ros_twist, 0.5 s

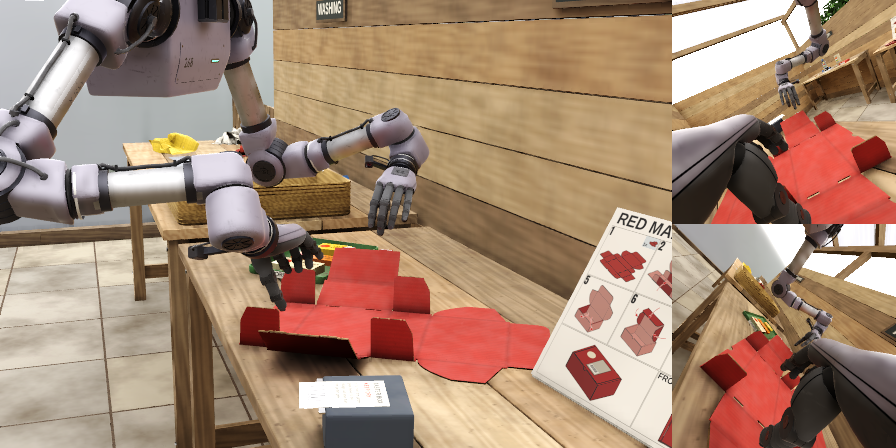R 305 -221 143, 22 37 -90, -7 93 36, 78, tips 15 4 124, 25 98 127, 5 95 125, -15 94 122, -38 94 107. L 385 168 156, -13 -38 -92, -5 92 -38, 79, tips 16 2 124, 24 -90 125, 5 -95 125, -15 -95 122, -39 -100 104. Base. Camera 653 -1371 523, -22 95 -23, 97 23 1

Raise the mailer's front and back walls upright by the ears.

right_twist: {linear: {x: -0.086, y: 0.041, z: -0.029}, angular: {x: -0.06, y: -0.44, z: -0.04}}
right_gripper: {position: 0.068}
right_thumb: {thumb_x: 0.000, thumb_y: 0.012, thumb_z: 0.000}
right_index: {index_x: 0.000, index_y: 0.000, index_z: 0.000}
right_middle: {middle_x: 0.000, middle_y: -0.015, middle_z: 0.000}
right_ring: {ring_x: 0.001, ring_y: -0.015, ring_z: 0.000}
right_little: {little_x: 0.004, little_y: -0.015, little_z: 0.004}
left_twist: {linear: {x: 0.069, y: -0.040, z: -0.005}, angular: {x: 0.05, y: 0.24, z: -0.02}}
left_gripper: {position: 0.061}
left_thumb: {thumb_x: 0.000, thumb_y: -0.013, thumb_z: 0.000}
left_index: {index_x: -0.001, index_y: 0.015, index_z: 0.000}
left_middle: {middle_x: 0.000, middle_y: 0.016, middle_z: 0.000}
left_ring: {ring_x: 0.001, ring_y: 0.015, ring_z: 0.000}
left_little: {little_x: 0.000, little_y: 0.000, little_z: 0.000}
cmd_vel: {linear: {x: 0.000, y: 0.000}, angular: {z: 0.000}}
